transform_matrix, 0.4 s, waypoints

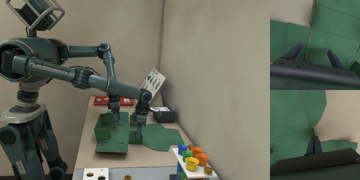R 608 -144 901, -8 -1 -100, 5 -100 0, 3. L 481 49 895, 16 -4 -99, 6 -100 5, 90. Base. Camera 617 -1209 1403, -3 97 -24, 100 5 5
right matrix: 0.995 0.053 -0.081 0.608 0.053 -0.999 -0.006 -0.144 -0.081 0.002 -0.997 0.901; gripper: 0.003
left matrix: 0.985 0.056 0.165 0.481 0.063 -0.997 -0.039 0.049 0.162 0.049 -0.986 0.895; gripper: 0.090
base: 0.000 0.000 0.000

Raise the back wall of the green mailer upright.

right matrix: 0.995 0.056 -0.078 0.608 0.055 -0.998 -0.010 -0.144 -0.079 0.006 -0.997 0.900; gripper: 0.000
left matrix: 0.979 0.064 0.196 0.451 0.060 -0.998 0.026 0.053 0.197 -0.014 -0.980 0.859; gripper: 0.100
